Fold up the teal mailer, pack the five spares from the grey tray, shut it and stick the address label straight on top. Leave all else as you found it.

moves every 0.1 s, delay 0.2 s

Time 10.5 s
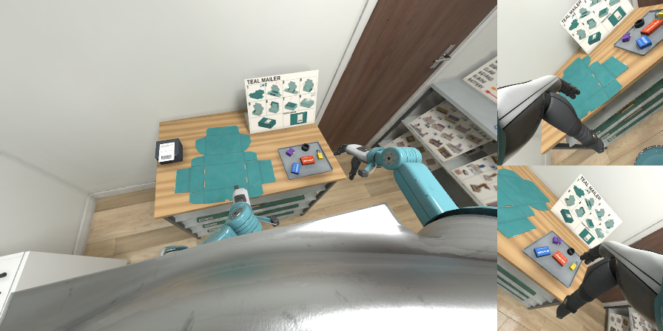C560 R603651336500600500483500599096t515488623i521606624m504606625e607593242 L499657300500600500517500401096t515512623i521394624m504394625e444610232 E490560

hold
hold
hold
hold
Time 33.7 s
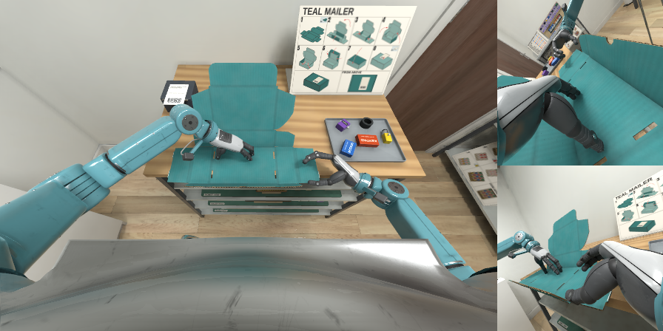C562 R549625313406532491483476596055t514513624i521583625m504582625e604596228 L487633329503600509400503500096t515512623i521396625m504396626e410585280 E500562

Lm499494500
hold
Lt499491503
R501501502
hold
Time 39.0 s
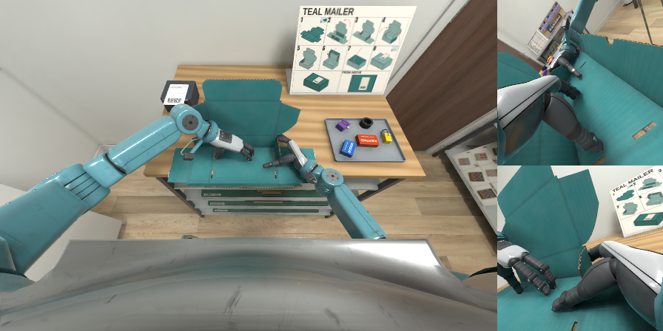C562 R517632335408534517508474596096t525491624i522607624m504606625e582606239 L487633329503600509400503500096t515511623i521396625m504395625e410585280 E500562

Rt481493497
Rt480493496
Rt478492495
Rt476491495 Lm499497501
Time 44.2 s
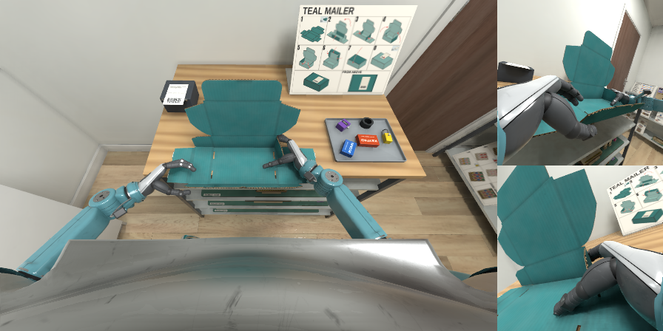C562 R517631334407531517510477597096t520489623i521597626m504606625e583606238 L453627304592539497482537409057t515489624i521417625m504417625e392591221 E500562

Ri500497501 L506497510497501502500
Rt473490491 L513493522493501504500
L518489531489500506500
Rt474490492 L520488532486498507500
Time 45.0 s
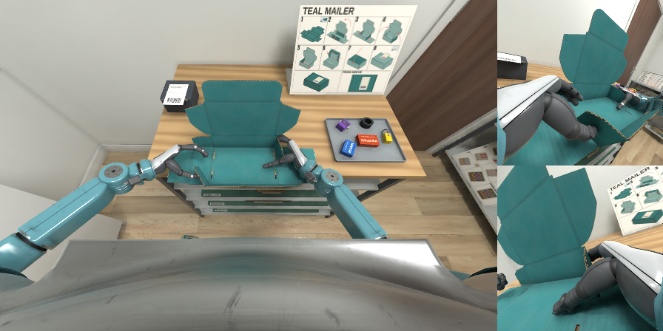C562 R517631334407532517510476597096t522489623i521596627m504606625e583606238 L463623317587547489480515403059t515491624i521417625m504417625e384584239 E500562

Rt477489492 L517506495493496501500t501497501
L517506493493497500500t501498500e501495513
Rt473489492i500500499 L509505496493496500500e504504500
Rt474489492 L484506505492491500500
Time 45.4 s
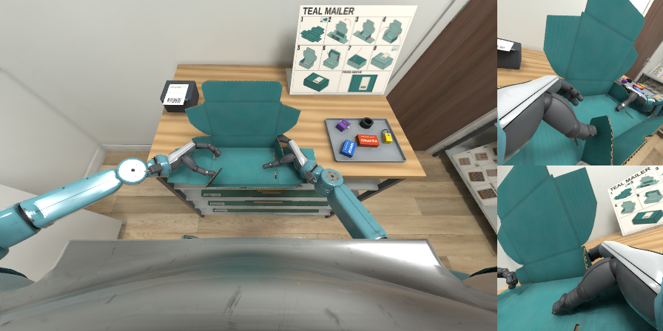C562 R517632334407533517509476597096t523489623i521597626m504606625e583606238 L473624318586550487486499401056t515489625i521417625m504417625e381577252 E500562

Ri500499500 L461504515492487500500t501501500
Rt472489492 L453501519492486500500
Ri500504500 L456496518491485501500t500502500
Ri501505499 L463490516491485504500
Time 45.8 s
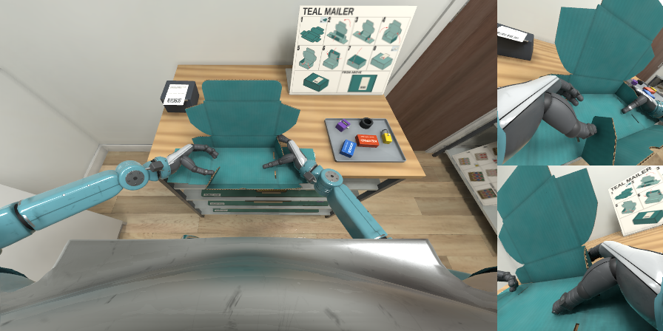C562 R517632334407533517509476597096t523489624i521597626m504606625e583606238 L467626320587548492498488401055t515487625i521417625m504417625e379575250 E500562

Rt473489492 L470488517491485506500
Rt472490492 L478491524491484505500
L488497530491484502500
Rt471490491i500498501 L504504532491485499500
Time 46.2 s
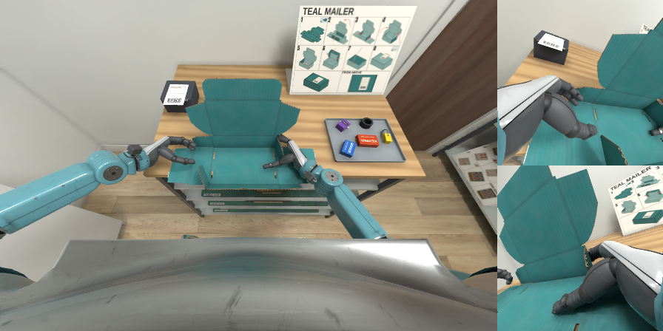C562 R517632334407533517509476597096t523489623i521602625m504606625e583606238 L451622327585552505520476405057t516489625i521417625m504417625e375571245 E500562

Rt468490490i500497501 L518508525491486495500
Ri500496501 L527506504492488491500
Rt470489490 L529503482494491488500
Rt468490490i500497501 L523500467495493485500
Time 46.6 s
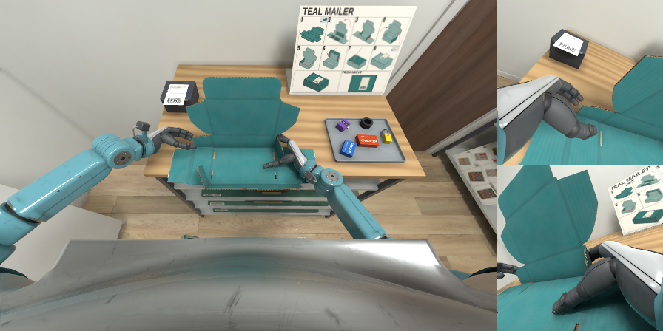C562 R517632334407533517509477597096t523489624i521602625m504606625e583606238 L451623340584552516539463416057t516489625i521417625m504417625e384581249 E500562

Ri500496501 L520499463495494485500
Rt469490490 L530500471496496490500e514516477
Rt470490491 L542500486497497495500e528525491
Ri500497501 L545500505499496498500e541531505
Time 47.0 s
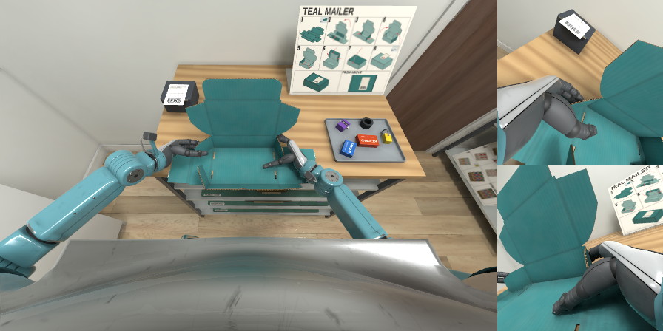C562 R517632334407533517509477597096t522489623i521599626m504606625e583606238 L462622328590537523540448424058t516489625i521417625m504416625e388588238 E500562

Rt471490491i500497501 L536500515501496499500
Rt474490492 L502496504499499500500i501501500
Ri500498500 L469492487497501500500
L453492480496501501500
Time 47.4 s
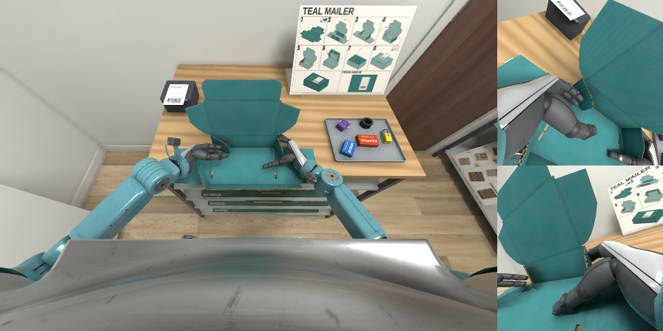C562 R517632334407533517509477597096t522488623i521598626m504606625e583606238 L478622328590533528542445428057t516489625i521417625m504417625e403599238 E500562

Rt475490492 L453494479497501502500
L457498474498501503500e459457477
L461502467499500504500e465455472
Rt476490493 L465505462500500504500
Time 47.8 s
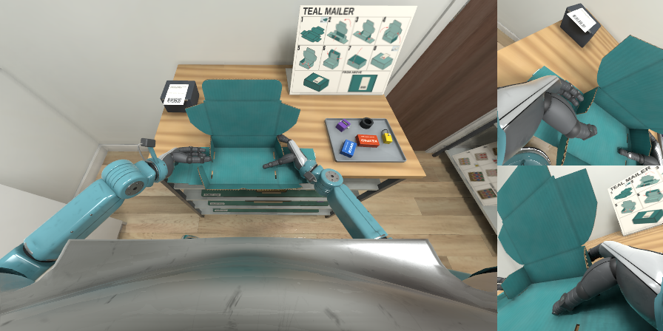C562 R517632334407533517509477597096t523488623i521597626m504606625e583606238 L462619321590535525542443430057t516489625i522417625m504417625e387588231 E500562

Ri499498501 L468507460500500504500
L470507459500500504500
Rt477489493 L474506462500500504500
L484504478
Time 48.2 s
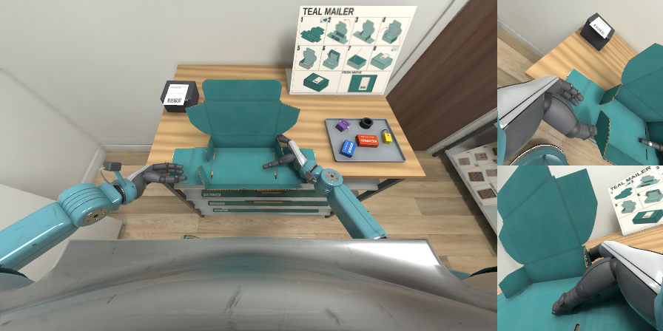C562 R517632335407533517509476597096t523488623i521597626m504606625e583606238 L446621305588541525546445430057t516489625i522417625m504417625e375569218 E500562

Rt476489493 L495502493
Rt474490492i500498500
Ri501498500 L500501501
Ri501499500
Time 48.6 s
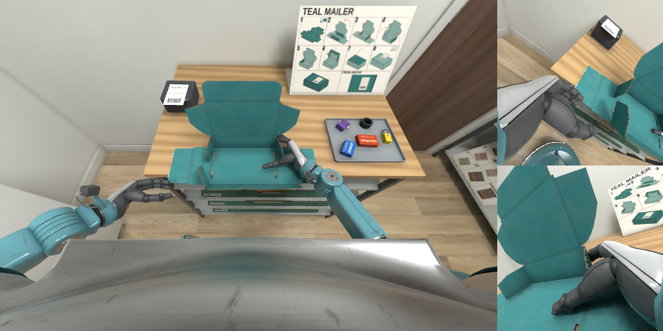C562 R517632335407533517509476597096t523488623i520597626m504606625e583606238 L439622294586544525548447430057t516489625i522417625m504417625e373559209 E500562

Rt473490492
Rt474489492i500498501
Rt475489492 L500501501
Ri500498500
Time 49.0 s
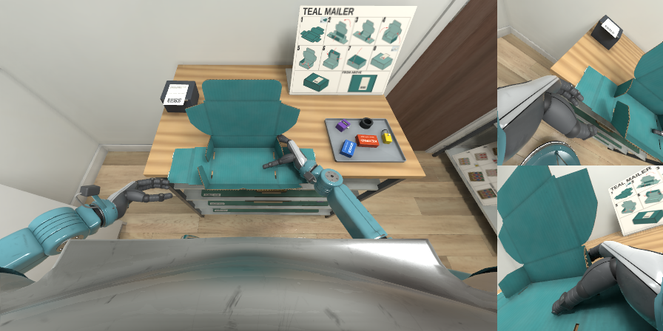C562 R517632334407533517509476597096t524489624i521597626m504606625e583606238 L439622294586544525548446430057t516489625i522417625m504417625e373559209 E500562

Rt472490492i500498500
Rt472490492
Rt473490492
Le502503497
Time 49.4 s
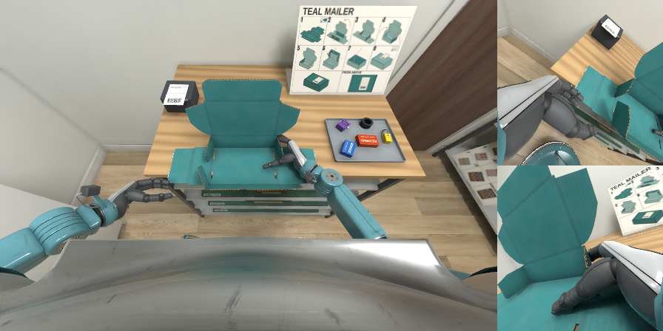C562 R517632334407533517509476597096t524488623i521597626m504606625e583606238 L439623294586544525548446430057t516489625i522417625m504417625e373560209 E500562

Le507509490
Le513516484
Rt474490492i500499500 Le517520481
Ri500498500 Le520521481
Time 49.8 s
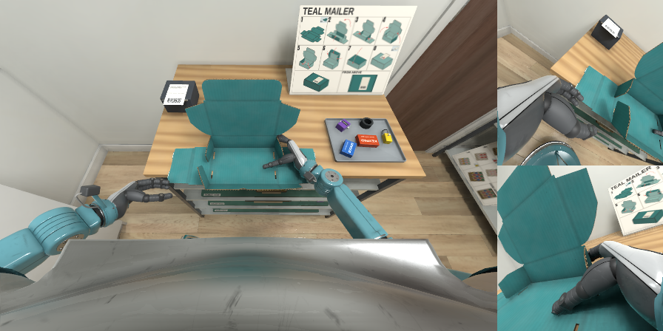C562 R517632334407533517509477597096t523489623i521597626m504606625e583606238 L439622294586544525548446430057t516489625i522417625m504417625e374561208 E500562

Rt475489493 Le523523481
Rt474489492 Le527525481
Rt476489493i501498501 Le532527482
Rt477489493 Le536528485
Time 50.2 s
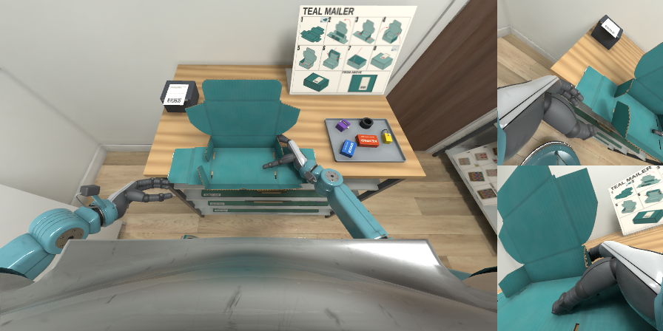C562 R517632334407533517509476597096t524489623i521596626m504606625e583606238 L439622294586544525548447430057t516489625i522417625m504417625e383570199 E500562

Ri500497501 Le528522490
Rt475489493
hold
hold
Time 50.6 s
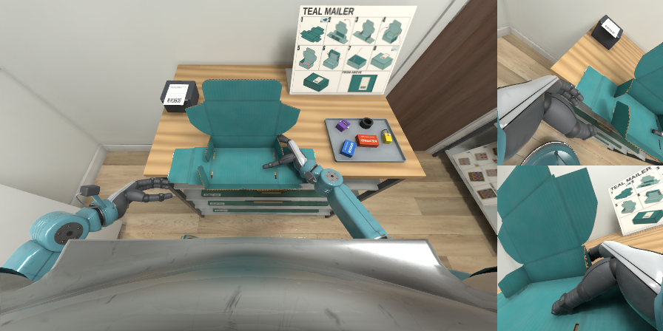C562 R517632334407534517509476597096t524488623i521596626m504606625e583606238 L439622294586544525548446430057t516489625i522417625m504417625e396581193 E500562

Rt474490493
Rt473490492
Ri500499500
Rt472490492
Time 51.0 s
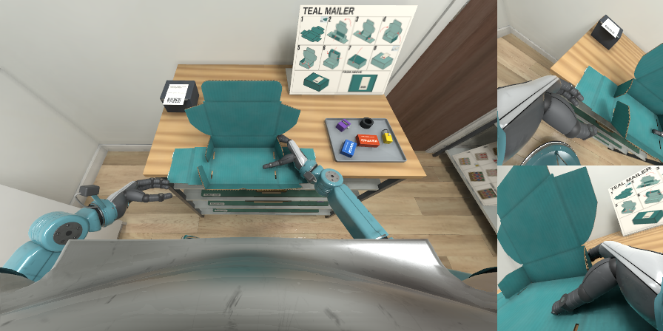C562 R517632334407534517509476597096t524488623i521595627m504606625e584606238 L439622294586544525548447430057t516489625i522417625m504417625e397581193 E500562

Rt473490492
Rt471490492 L501503499499500500500t500503500i500497500m500497500
L504518493496497501500t500508500i500492500m500492500
L507532490493494502500
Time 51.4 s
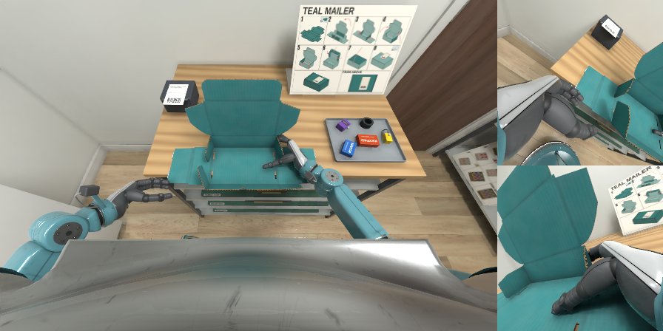C562 R517632334407534517509476597096t524488623i521595626m504606625e584606238 L439622294586544525548446430057t516489625i522417625m504417625e397581193 E500562

L507528504494495502500m500495500
Ri500498501 L504514521
L501498523502503500500
Rt471490491 L500487516505509498500
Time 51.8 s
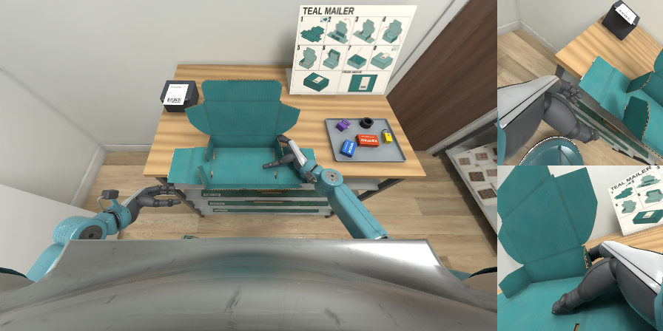C562 R517632334407533517509476597096t523489623i521595626m504606625e583606239 L441632294584547527553443437072t515496625i522410625m504410625e403586192 E500562

Rt470490491 L499482508508513498500
Rt469490491i500497500 L499481503510515498500
Rt471490491i500498500 L500482500510516498500e474481510
L501482500510516498500i499501501e478483512
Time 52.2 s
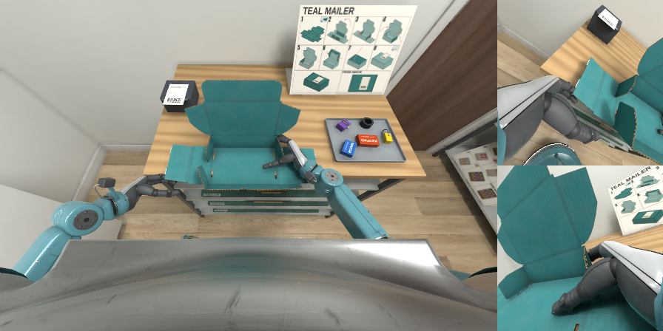C562 R517631334407533517509477597096t523488623i521597627m504606625e584606238 L441627299588544519542448426073t515497625i521409625m504410625e396586200 E500562

Ri500497501 L502484501511516497500e484488511
Rt472490491 L503486501511516497500e491496510
Rt473490492 L506487501511516497500
Ri500498500 L508489501512515497500i501502500
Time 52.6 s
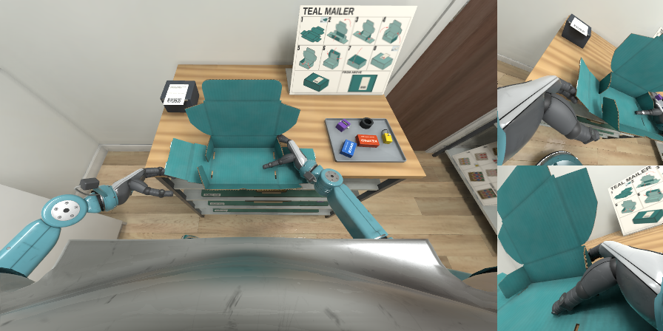C562 R517632334407533517509477597096t523488623i521596626m504606625e583606238 L442620299592539504521459411073t515497625i520409626m504410625e386579205 E500562

Rt472491492 L509490500513513497500
Rt473490492 L510492499515511497500i502501499
Rt474490492i501500500 L512494499516509497500
Rt475490492 L514496500517507497500
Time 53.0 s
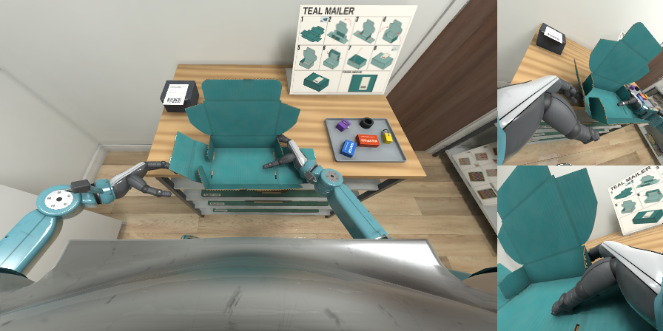C562 R517632334407533517509477597096t523488623i520595626m504606625e584606238 L445615298593536491500476403072t515497625i520410626m504410625e387582208 E500562

Rt475490493 L515498500518506497500
Rt476490493 L515499500518505497500
L516501500518503498500
Ri500499501 L516502501519501499500
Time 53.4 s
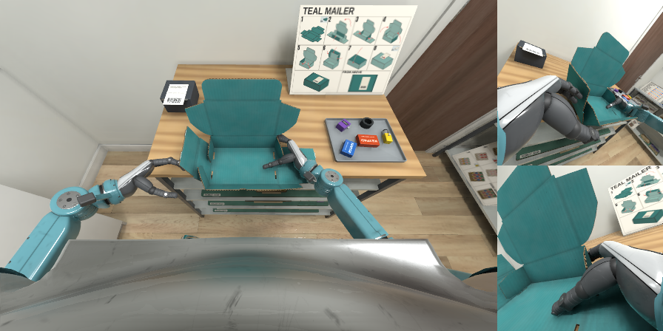C562 R517632334407533517509477597096t524488623i521596626m504606625e584606238 L451613298594534491490503401072t515497625i521410625m504410625e395589208 E500562

L517504501519500499500
Ri499498501 L517505501519499499500i500500501
L516506501519498499500
Rt475490493i500497500 L514506501518496500500
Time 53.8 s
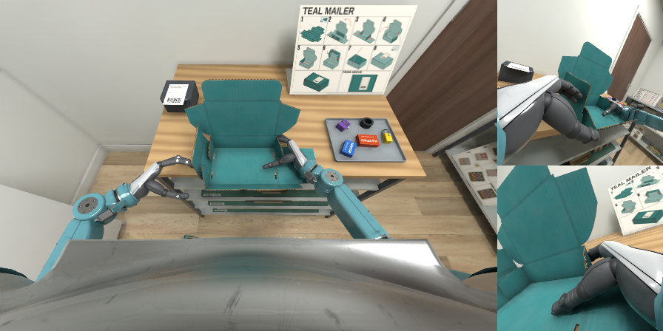C562 R517632334407533517509476597096t524488623i521598626m504606625e584606238 L457614299594534500489531405072t515497625i522410625m504410625e407597207 E500562

Ri500497500 L513506500518494501500
Ri500498500 L513507499517493502500e526504493
Rt473491492i500499500 L512507499516492502500i500501500e519502494
Rt472491492i500498501 L510506502515493502500e514502497
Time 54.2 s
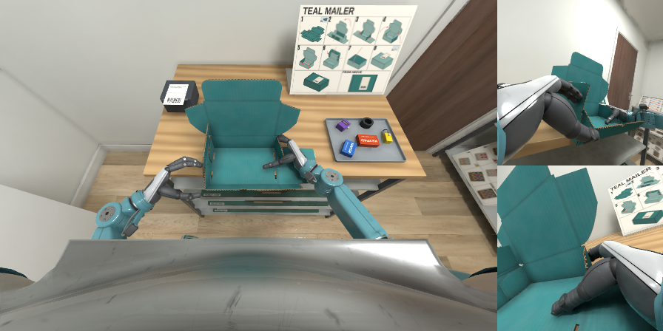C562 R517632334407534517509476597096t524488623i521596626m504606625e584606238 L463616299593532516495555417073t515497625i521409626m504410625e422602205 E500562

Rt471491492 L509504512509496505500e500503507
Rt474490492 L508501522502499508500i500502500e488503516
Ri500499500 L508500526498501509500e483503520
L508499524497501508500t499497500m500501500
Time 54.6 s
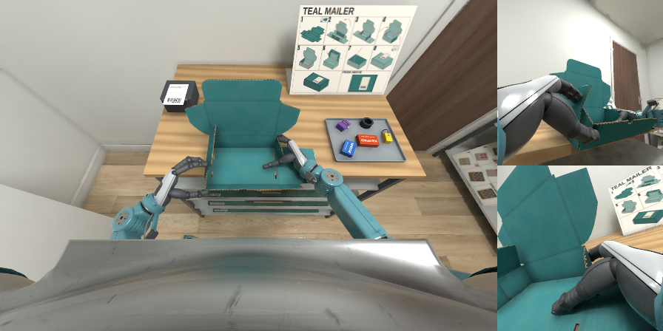C562 R517632334407533517509476597096t524488623i520598626m504606625e584606239 L467618303590533529499569427073t516498625i521410626m504410625e427603205 E500562

Rt475490493i501499500 L505500515497501506500t499492500i500503500m500503500
Rt474490492 L503501507t499488500i500505500m500504500
Rt475490493 Lt499489500i500504500
Rt477489493i500498501 Lt499492501i500501500m499502501
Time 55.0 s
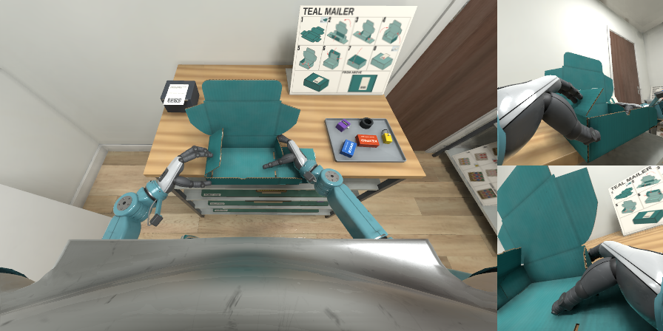C562 R517632335407534517509476597096t524488623i521598626m504606625e583606239 L469618310587542527492566426072t517498624i521412626m505410624e421604211 E500562

Lt499494500m499503501
Rt478489493i500499500 Lt499496500i500498500
Lt499497500m499502501
Li500498500
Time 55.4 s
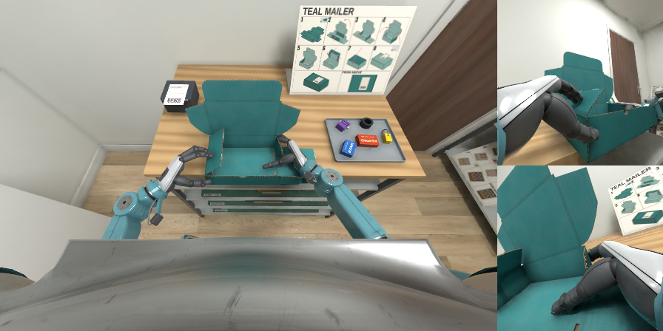C562 R517632335407534517509476597096t524488623i521599626m504606625e583606238 L469618310587542527492566426069t516496624i521414626m505411625e421604211 E500562

L504502504496501504500t499498500m499501500
Rt477489493i501498501 L508501506490503509500
L510501507486503512500i500499500
L509502506486503514500
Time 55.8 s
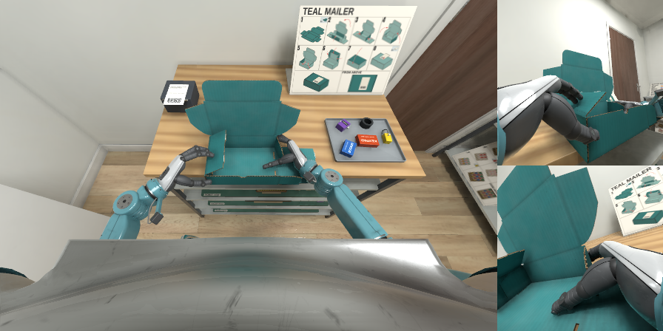C562 R517632335407534517509476597096t524488623i521598626m504606625e583606239 L470618311585546525488563423070t516497624i521412626m505412625e420604212 E500562

Ri500499500 L508503505488503515500i500499500e465488524
L507503505489502516500t500497501e481494522
L505504504492501517500
L503505502496501517500
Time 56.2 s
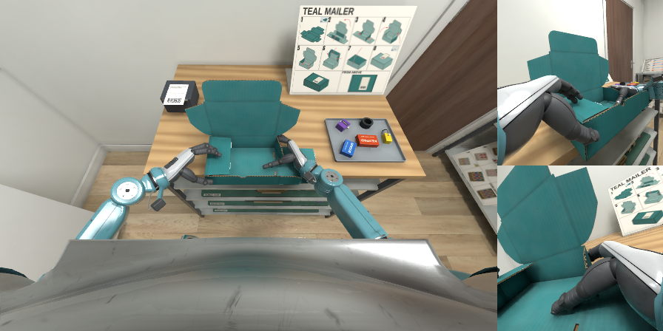C562 R517632335407534517509476597096t524488623i521598626m504606625e583606238 L473619312574566510473544414072t516498624i521412626m505411625e404599220 E500562

L500506499501504515500t499497500
L496506496507509511500t499496500i500501500
L494506493510512509500t498494500i500502500m500503500
L493506492511513508500
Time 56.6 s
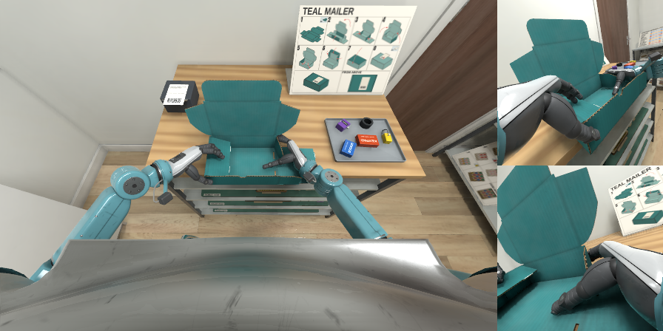C562 R517632334407534517509476597096t524488623i521598626m504606625e583606238 L473621311558581506461534415071t517497625i521411626m504410625e402599225 E500562

L493505492511514508500t499498500i500501500
L493504493511514508500t500501500i500499500m499504500
Ri499499500 L493503493511515508500t500502500
L493503494510515508500t500504500i500497500m499502501
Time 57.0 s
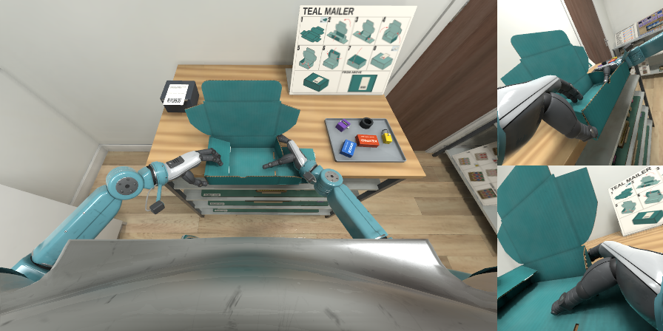C562 R517632334407534517509476597096t524488623i521598626m504606625e583606238 L470623308550586510441542431067t515492625i521413626m505408625e394593228 E500562

L494503496510514509500
L495502499510514509500
L496502502510514509500m500505500
L496502505510513510500m500506500
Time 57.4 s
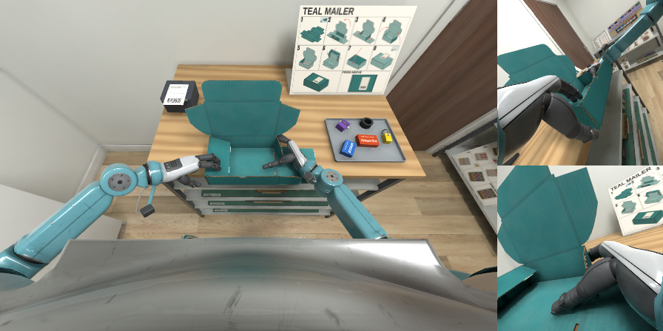C562 R517632334407534517509476597096t524488623i520597626m504606625e583606238 L467624306541590515424543452073t515496625i521410626m504406626e388588231 E500562

Ri501499500 L497502507510512511500m501507500
L498502510512510511500m501507500
L500502513513507511500m501507499
Ri500499501 L501502516514506512500
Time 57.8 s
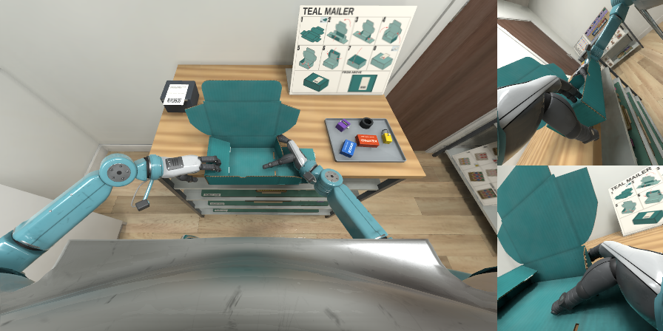C562 R517632334407534517509476597096t524488623i521597626m504606625e583606238 L466624309531592522411536473073t515496625i521409626m504408626e386586237 E500562

Rt476489493 L501502517514505512500m499504499
Ri500498501 L501502519514505513500
L502502521514505513500i499502500m499502500
Rt474490493 L503502524513504514500
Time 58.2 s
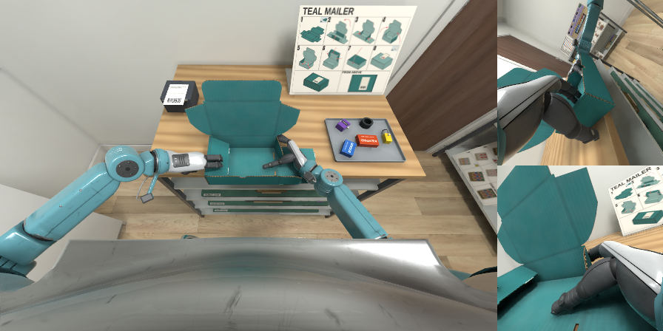C562 R517632334407534517509476597096t524488623i521598626m504606625e583606238 L466624315518590539404525488071t515496625i521408625m504412625e387587242 E500562

Rt473491492i500498500 L503505526511503514500i499504500m500500501
L503510528509504514500i500504500m500497501
Rt472491492i500499500 L503515524506503514500i500504500
Ri500498500 L502517517504502515500i500504500m500497500
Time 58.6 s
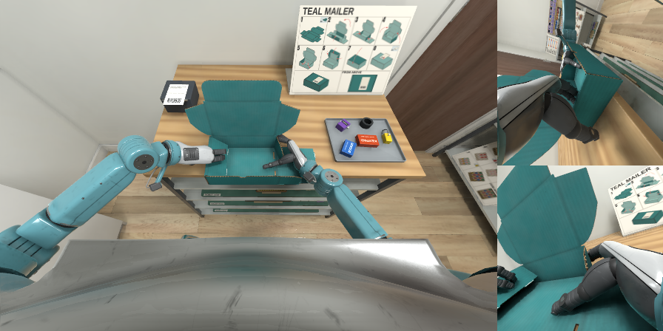C562 R517632334407534517509476597096t524488623i521597626m504606625e583606238 L467625326504584554400506497071t515496625i520408625m504413625e392590249 E500562

Rt473489492i500498501 L501513509502501511500
L501506504501500505500
Ri500497501 Li501502501
Rt473490492i501498500
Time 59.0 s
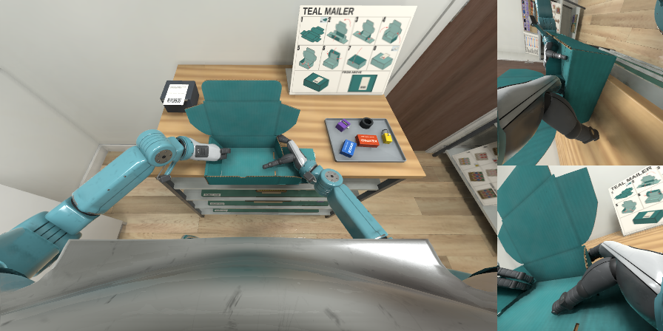C562 R517632334407534517509476597096t524489623i521598626m504606625e583606238 L467630332491581559401489500071t515496625i520411625m504410625e398593256 E500562

Lt500501500i501500501m500501500
L499502501t502486500m500513500
Lt503475501m499509503
Rt471491492 Lt502477501i500513500m499508503
Lt502480500i500516500m499508503
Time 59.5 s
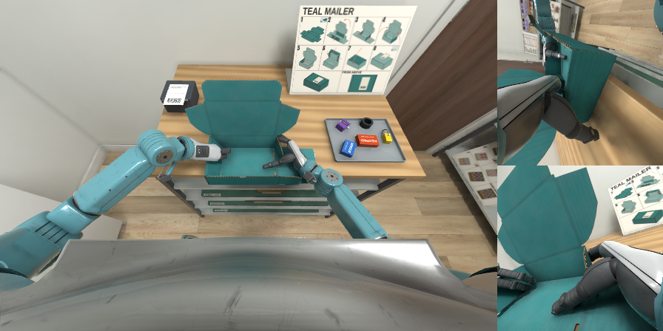C562 R517632334407533517509476597096t524488623i521597626m504606625e583606238 L467630332491580559401488500068t515495625i521411626m504412625e399593256 E500562

Rt471490492i500499500 Lt501487499m499508503
Rt472490492 Lm500509501
Li501507499m501513498
Ri499499501 Lm502515496
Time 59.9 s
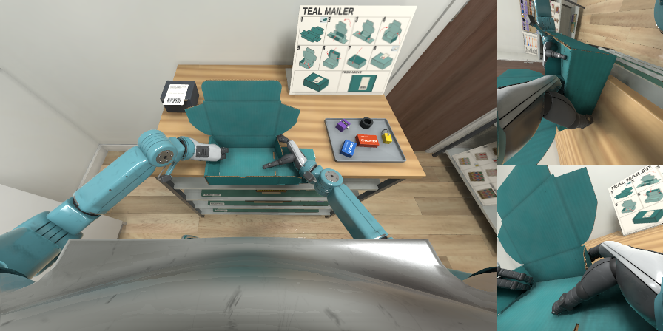C562 R517632334407533516509477597096t523488623i521597626m504606625e583606238 L467630332491580559401488500032t518468626i520420626m503423629e399593256 E500562

Rt472490492i499498501 Lt500498499i501508499m501513497
Rt471490492 Lt499495498i500508499
Li500509499
Rt470491492 Lt498493497i500509498
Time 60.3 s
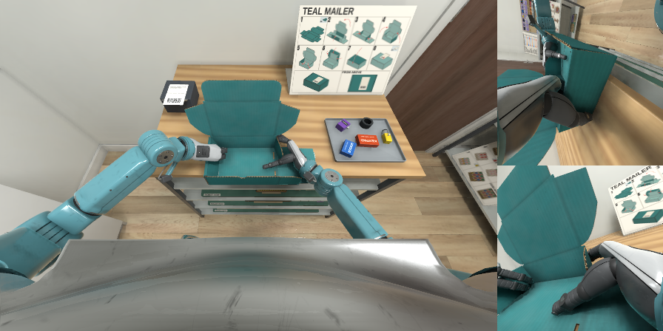C562 R517632334407533517509477597096t523488623i520598626m504606625e583606238 L468631332491580559401488500024t519466625i521424626m503428629e399593256 E500562

Ri500498500 Lt497491497i500509499
Rt469492492 Lt497489496i500508499
Rt468492491i501499500
Rt467492491
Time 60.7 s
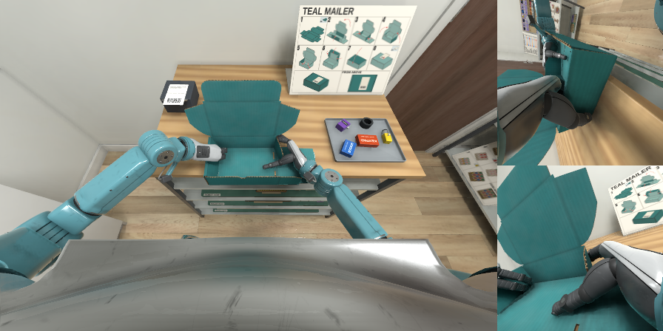C562 R517632334407533517509477597096t523488623i520596626m504606625e583606238 L468631332491580559401488500023t518465624i521425625m503429630e399593256 E500562

hold
hold
hold
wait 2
Rt467492490
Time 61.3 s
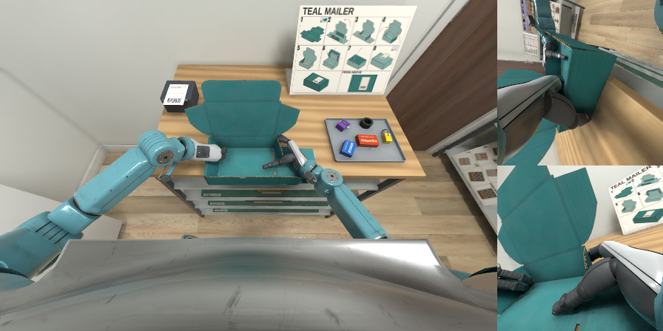C562 R517632334407533516509477597096t523488623i521596626m504606625e583606239 L468631332491580559401489500023t517465624i521425626m503429630e399593256 E500562

Ri500499500
hold
Rt470491491 L497501501500500498500
Rt469492491i500498501 L496500501500499494500e496500493
L496499502500499491500e494499491
Rt470491491 L497499502500500490500e492497492
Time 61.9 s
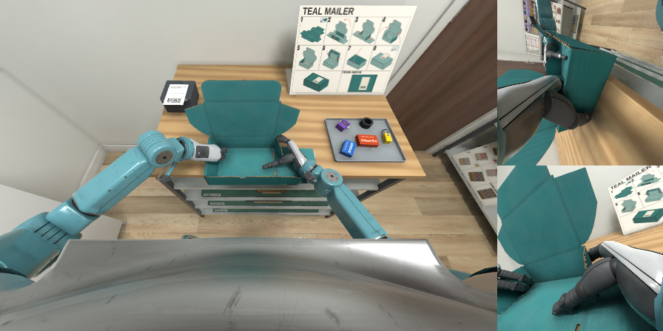C562 R517632334407533516509477597096t522488623i521596626m504606625e583606238 L468631332493581559400491501022t517464624i521425626m503429630e398593256 E500562

L497498501500500489500
Rt471491492 L497497501500500489500
Rt472491492 L498497502500500489500
Rt473491492i500498500 L498497502500499489500t497499501i500509498
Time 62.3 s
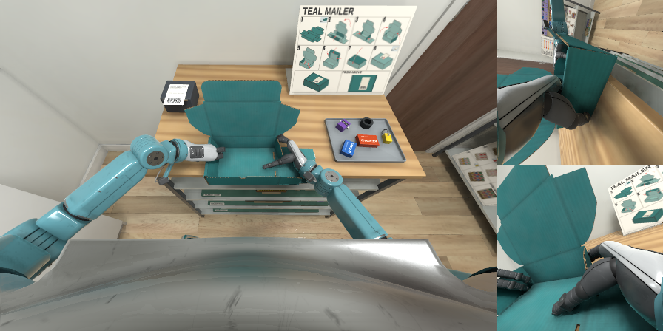C562 R517632334407533517509477597096t523487623i521597627m504606625e583606238 L467631332505581558400506500021t516464624i521426626m503429630e396592252 E500562

Rt471492492i500499500 L498497502501499492500t496497501i500510498
Rt472492492 Lt496494500i500510498
Ri500499501 Lt497491498i500510498
Rt473492493 L498499502500500499500t498488496i499510497
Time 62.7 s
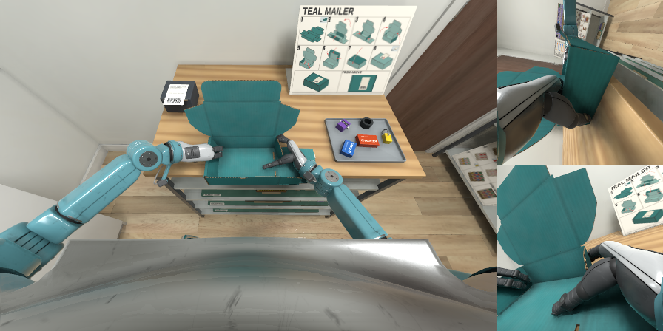C562 R517632334407533517509477597096t523487623i521596626m504606625e583606238 L467630332515580558402518500021t514466625i522429625m503431630e393591250 E500562

Rt474492493i500499500 Lt498491497
Rt474492493i500497500
Ri500498500
Ri501499500
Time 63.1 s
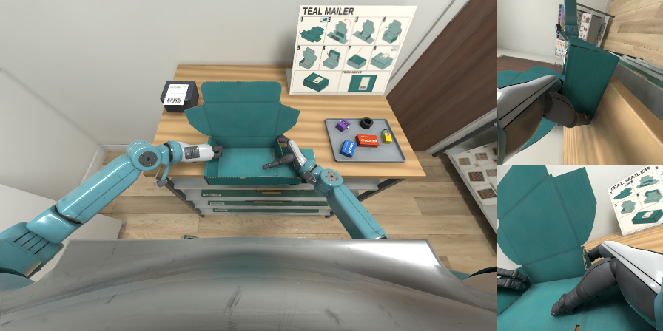C562 R517632335407533517510477597096t523487623i521600626m504606625e583606238 L467630332516580558402519501020t513465625i521430625m503431630e393590250 E500562

Rt475493494i501500500
Ri501501499
Rt475494494i500502499 Lt502496499i500499501m501511496
Rt474494494i500503499 L499499502500499503500t503484495i500506499m501515494
Ri500503499 L500500502500499509500t504473489i499514497m501519492
